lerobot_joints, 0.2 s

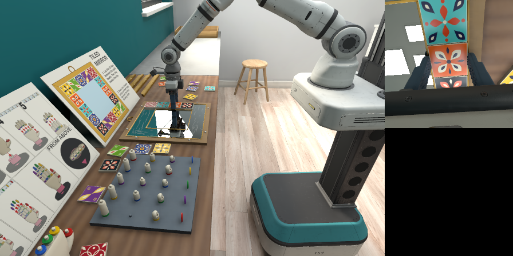R joints 10 58 80 0 43 -3, 685 -113 28, -1 0 -100, -13 -99 0, 55. Torso joints 505. Base. Camera 608 867 502, 0 -85 -53, -100 2 -3
{"j1.pos": 10.3, "j2.pos": 57.6, "j3.pos": 79.7, "j4.pos": 0.1, "j5.pos": 43.0, "j6.pos": -3.0, "grip.pos": 50, "t1.pos": 504.9, "forward.pos": 0.0, "left.pos": 0.0, "turn_left.pos": 0.0}

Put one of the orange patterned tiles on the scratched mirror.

{"j1.pos": 10.3, "j2.pos": 57.5, "j3.pos": 79.9, "j4.pos": 0.1, "j5.pos": 42.9, "j6.pos": -3.0, "grip.pos": 64, "t1.pos": 504.9, "forward.pos": 0.0, "left.pos": 0.0, "turn_left.pos": 0.0}
